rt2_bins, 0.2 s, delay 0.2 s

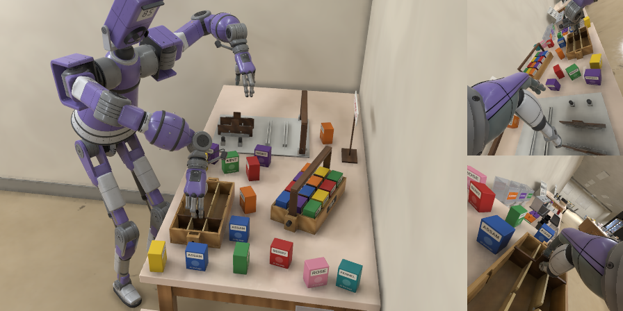R 662 -169 70, 11 -14 -98, 62 -76 18, 0, tips 16 43 123, 22 56 126, 3 55 126, -10 40 66. L 343 362 225, 0 0 -100, -92 39 0, 96, tips 15 12 123, 24 -105 124, 6 -106 125, -10 -39 69. Base. Camera 1619 -986 1064, -60 60 -53, 71 70 0

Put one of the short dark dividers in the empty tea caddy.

0 128 127 129 128 128 128 255 128 126 128 128 130 128 127 130 128 128 128 128 112 137 103 128 128 99 57 128 123 129 128 134 128 128 134 128 128 128 128 128 128 128
